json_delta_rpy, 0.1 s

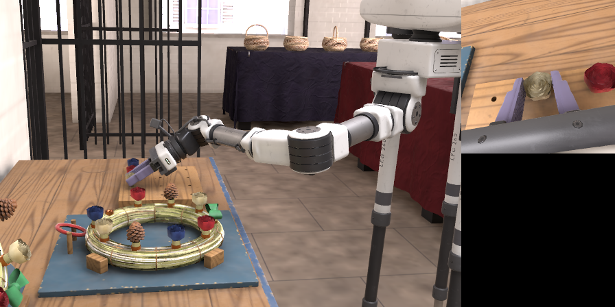R 873 -239 49, 82 -16 -55, -18 -98 0, 36. Base. Camera 1174 1117 482, -38 -89 -26, -92 39 2

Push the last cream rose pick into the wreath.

{"arm": {"position": {"x": 0.1, "y": 0.4, "z": 14.5}, "grip": 0.31}}
